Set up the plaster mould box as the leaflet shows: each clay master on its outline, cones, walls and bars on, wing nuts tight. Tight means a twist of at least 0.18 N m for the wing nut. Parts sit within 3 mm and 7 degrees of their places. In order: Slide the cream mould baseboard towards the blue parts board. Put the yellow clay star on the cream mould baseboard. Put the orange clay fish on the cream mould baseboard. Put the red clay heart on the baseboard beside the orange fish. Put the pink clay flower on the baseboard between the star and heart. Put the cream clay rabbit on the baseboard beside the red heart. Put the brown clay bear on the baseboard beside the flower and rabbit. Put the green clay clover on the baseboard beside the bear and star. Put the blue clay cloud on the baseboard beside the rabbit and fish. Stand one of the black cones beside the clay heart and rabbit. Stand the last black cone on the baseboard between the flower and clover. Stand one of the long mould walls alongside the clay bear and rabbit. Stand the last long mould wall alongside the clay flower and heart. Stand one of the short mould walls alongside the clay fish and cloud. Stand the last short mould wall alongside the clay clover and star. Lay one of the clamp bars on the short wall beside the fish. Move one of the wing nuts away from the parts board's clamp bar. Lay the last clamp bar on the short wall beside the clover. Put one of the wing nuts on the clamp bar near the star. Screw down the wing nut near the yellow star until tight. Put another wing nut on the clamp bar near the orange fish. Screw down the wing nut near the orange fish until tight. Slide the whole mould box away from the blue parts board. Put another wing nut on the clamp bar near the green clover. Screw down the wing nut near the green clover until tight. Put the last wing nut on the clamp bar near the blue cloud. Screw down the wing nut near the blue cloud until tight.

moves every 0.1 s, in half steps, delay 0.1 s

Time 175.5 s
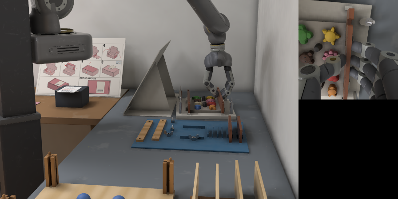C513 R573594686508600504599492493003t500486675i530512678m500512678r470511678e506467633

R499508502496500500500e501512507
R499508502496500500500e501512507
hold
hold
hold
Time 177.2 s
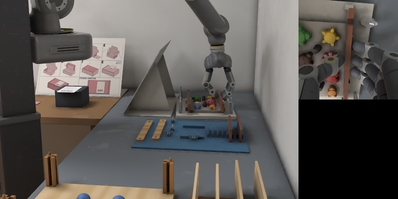C513 R573596687508600500599492493013t500481675i530517678m500517678r470517678e507469634

Rt500499501
R500498500
R500486500
R500470496
R498454475
R496448448500502500500
R495460415499502497500
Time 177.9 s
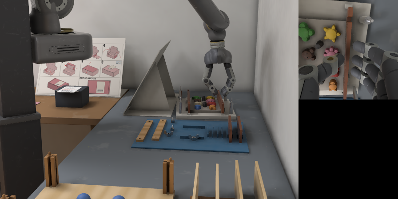C513 R573588683508600500599492493014t500480676i530517678m500517678r470517678e505459630

R490480389499502497500
R491492379499504497500
R492494375499504497500
R490498374499504497500
R490504374499504497500
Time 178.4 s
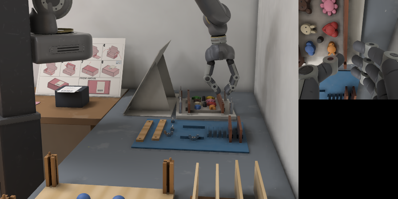C513 R570584651512599500599488490014t500480676i530517678m500517678r470517678e502445613

R491514377e498482438
R491522379497502497500e500490439
R491524379497504497500
R492524381499504497500
R492524386499504497500
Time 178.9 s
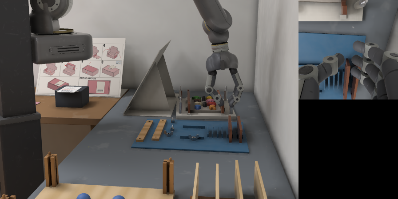C513 R568588617515599498598485487014t500480676i530517678m500517678r470517678e502441595

R492522397
R494516426499502497500
R495508455
R498504480
hold
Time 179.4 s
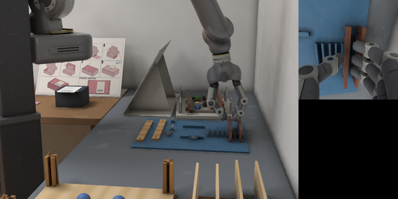C513 R566593596517599498597483485014t500480676i530517678m500517678r470517678e502442586

hold
hold
R500506500
R500514500
R497518501498502499500
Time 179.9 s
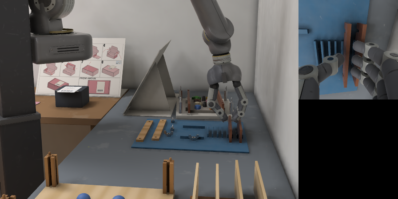C513 R566594596517599497597483485014t500480676i530517678m500517678r470517678e502443586

R497518501
R495516502
R494512499
R494508499
hold
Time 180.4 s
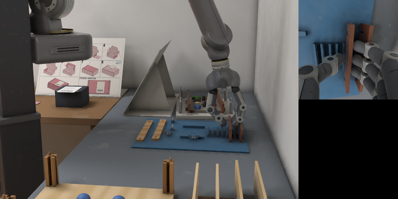C513 R566598596517598496597483485014t500480676i530517678m500517678r470517678e504445589

hold
hold
R502500501t500506500i500495500m500496500r500495500
R504500500
Rt500506500i500495500m500496500r500495500
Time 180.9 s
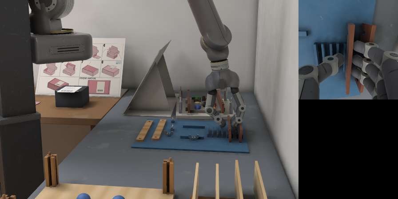C513 R565599596517598496597482485010t500482676i530515678m500516678r470515678e504445589

R500500500t500506500i500494500m500496500r500495500
Rt500501500i500499500m500496501r500499500
Rt500505498i500497499m500499500r500498499
Rt500511495i500495497m500496498r500495498
Rt500517492i500492496m500493496r500492496
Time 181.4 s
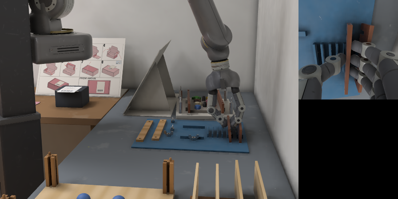C513 R566598596517598496597482485005t500485677i530513679m500513679r470513678e504445589

Rt500517492i500491496r500491496
Rt500517492m500492496
Ri500491497m500492497r500491497
hold
hold
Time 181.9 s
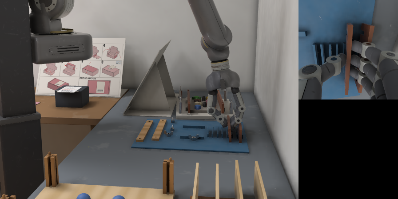C513 R566599596517598496597483485003t500486676i530512678m500512678r470512678e504445589

hold
R498484499
R497468503500498500500
R493452517499488502500
R489444532497472503500
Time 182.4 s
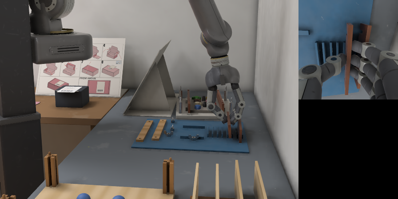C513 R565592597517599497598483489003t500486676i530512678m500512678r470512678e501441588

R482454562495446507500
R476470592493424510500
R474480608492410509500e501500503
R471482614493402510500
R469482615496400509500
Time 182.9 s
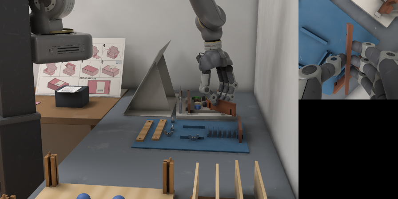C513 R559584619511599500586490551003t500486676i530512678m500512678r470512678e498437588

R471484614499402508500
R473494606499410506500
R476504592500422504500
R483516567502442505500
R488524543503464503500
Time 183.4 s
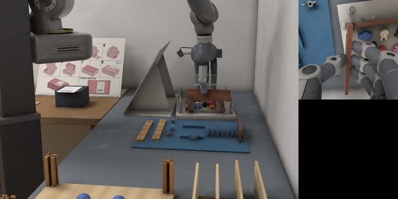C513 R551583649502600504515495599003t500486676i530512678m500512678r470512678e503444593

R494530519502482501500
R498530504
R500520500
hold
hold
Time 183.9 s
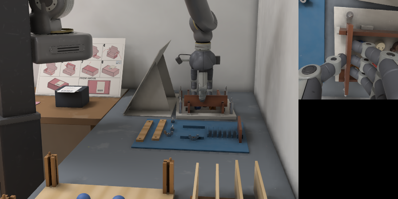C513 R550589651501600505507495600003t500486676i530512678m500512678r470512678e506448595

hold
hold
hold
R501500498503502497500
R501502498508502497500
R499504497
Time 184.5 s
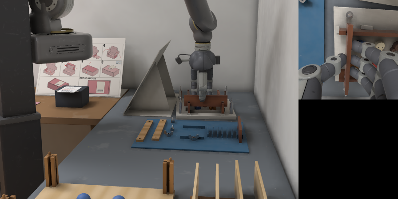C513 R550589651502600506508493599003t500486676i530512678m500512678r470512678e506448594

R498506499
R500508500
R500510500
R500510500
R500510500
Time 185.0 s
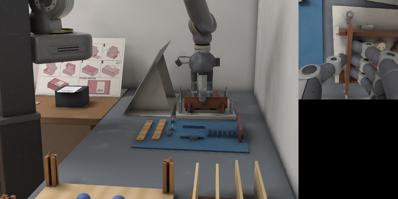C513 R550591651503600509508491599003t500486676i530512678m500512678r470512678e507449593

R500510500
R500510500
R500510500
R500510500
R500510500
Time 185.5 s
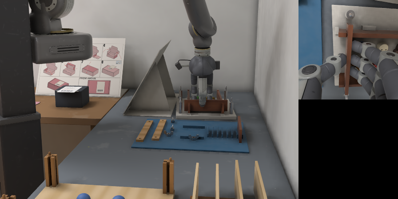C513 R550594651503600509508491599003t500486676i530512678m500512678r470512678e508451594

R500508500e505508498
R500504500e504506495
hold
hold
Rt500512495i500493497m500493497r500493497
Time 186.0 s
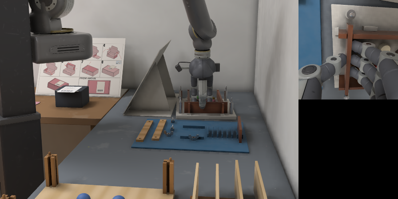C513 R550596651503600509508491599003t500486676i530512678m500512678r470512678e509452593

Rt500504498i500498499m500498499r500497499
R498500499t500499500i500501500m500501500r500501500
Rt500498500i500502500m500502500r500502500
R500500500t500497500i500503500m500503500r500503500
Rt500496500i500504500m500504500r500504500
Rm500503500
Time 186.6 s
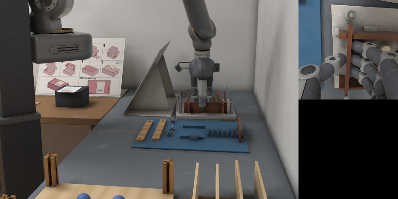C513 R550596651503600509508491599008t500483676i530515678m500515678r470515678e509452593

hold
hold
hold
R500488500
R501472498500502500500
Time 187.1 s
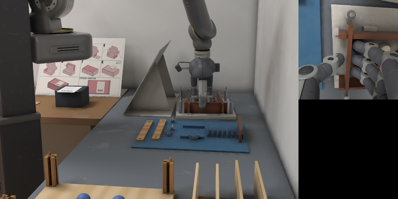C513 R550596651503600509508491599013t500480676i530517679m500517678r470518678e509452593

R505458487500512500500
R513452469499524502500
R524464443498546504500
R534482419498566504500
R542500405498578504500
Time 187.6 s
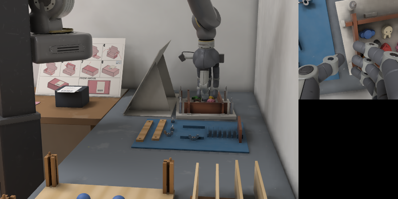C513 R555585639504600507542492591013t500480676i530518679m500517678r470518678e503444588

R545510400498584504500
R546516398498586504500e503510477
R544516397499586502500e506514476
R543516399497584501500e505514483
R541514404498578499500
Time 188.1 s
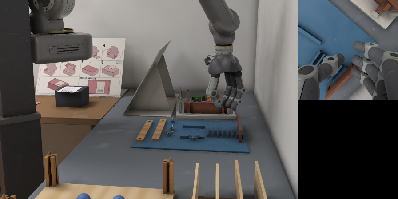C513 R568589610504600502595495531014t500480676i530518679m500517678r470518678e504447582

R536514420499566497500
R529514436499554497500
R518510458498536499500
R510506476498520499500
R505502489498510499500
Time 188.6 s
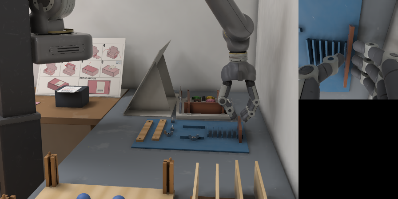C513 R575592595505600499599494486014t500480676i530518679m500517678r470518678e506450580

hold
hold
R500508500501500498500
R501514498501502498500
R501520498
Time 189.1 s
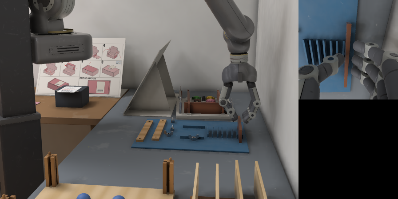C513 R575594594506600499598494484014t500480676i530518679m500517678r470518678e507451581

R500522500
R499518502
R500514500
R500508500
hold
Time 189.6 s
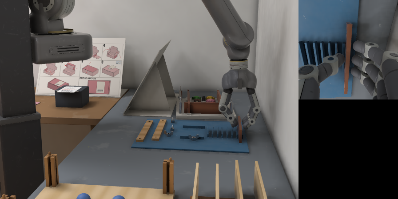C513 R575599594506600499598494483014t500480676i530518679m500517678r470518678e508454581

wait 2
Rt500506500i500494500m500495500r500494500
hold
Rt500506500i500494500m500495500r500494500
Ri500494499m500495500r500494499
Rt500501499i500499499m500495500r500499499
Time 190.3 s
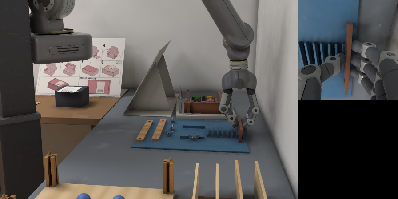C513 R575598594506600499598494484005t500484677i530513679m500513678r470513679e508454581

Rt500508496i500496498m500497498r500496498
Rt500515493i500494497m500496497r500494497
Rt500519491i500491496m500493496r500491496
Rt500518492
hold
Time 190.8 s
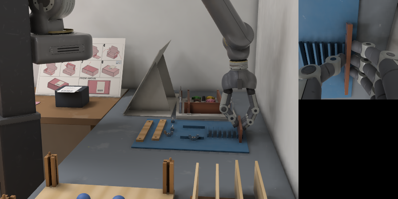C513 R575598594506600499598494484003t500486676i530512678m500512678r470512678e508454581

Ri500491497r500491497
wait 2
R497486501
R498470504
R497452518500494500500
R493444538499484502500
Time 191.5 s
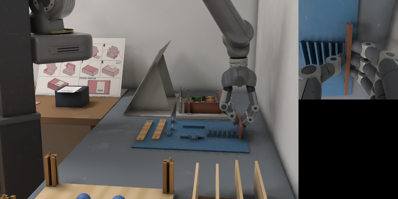C513 R575594595506600499599493484003t500486676i530512678m500512678r470512678e506450582

R485454572499470502500
R481468601499458502500e493482527
R479476615499452502500e499492534
R479480615499450502500
R479480617501450503500
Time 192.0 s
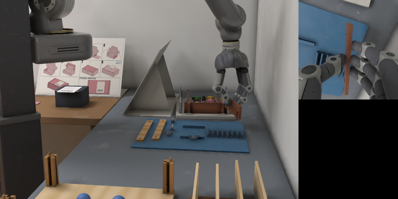C513 R571584616506600500599495515003t500486676i530512678m500512678r470512678e504444588

R479478617501450503500
R481478616499450502500
R479480617500450500500
R478482619502450501500
R479486615502450501500
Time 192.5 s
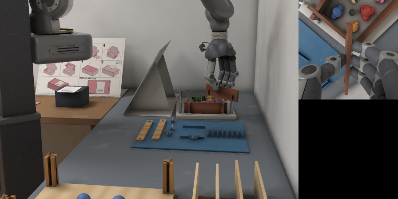C513 R565578649504600502580496560003t500486676i530512678m500512678r470512678e504445601

R479498617502450501500e513528547
R479510617503450499500e515538552
R479516617503452499500e513544557
R479518617501452498500e510548563
R481518611501452498500
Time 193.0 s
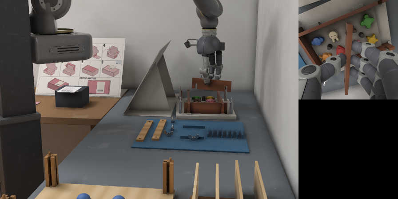C513 R558579685501600505538495592003t500486676i530512678m500512678r470512678e507456619

R481520601503456499500
R485522576503468499500
R490526548503480499500
R497528523503490499500
R499528506
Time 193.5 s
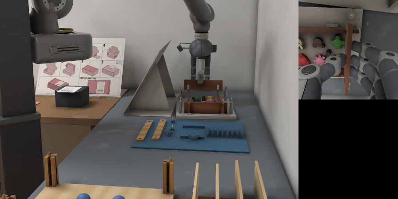C513 R554586706500600506508494600003t500486676i530512678m500512678r470512678e508467631

R501518498
hold
hold
R498500499
hold
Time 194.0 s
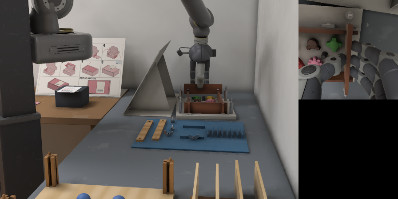C513 R554589706500600507507493600003t500486676i530512678m500512678r470512678e508469631

R499500497504500500500
R499502497509502499500
R499502497
R498504499
R499508502
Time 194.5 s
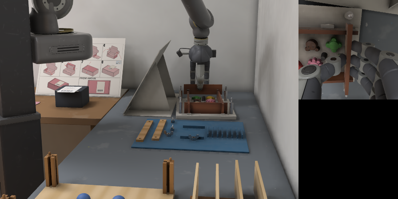C513 R554590706501599510508489599003t500486676i530512678m500512678r470512678e509468628

R500510500
R501510498
R501510498
R498514499
R498518499500500500500
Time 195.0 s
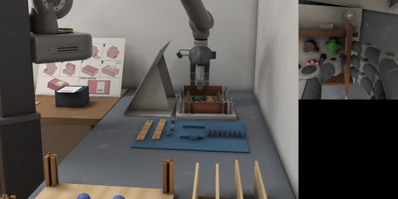C513 R554591706501599511508489599002t500486676i530512678m500512677r470512678e509469629

R500500500
Rt500515494i500490496m500492497
hold
hold
hold
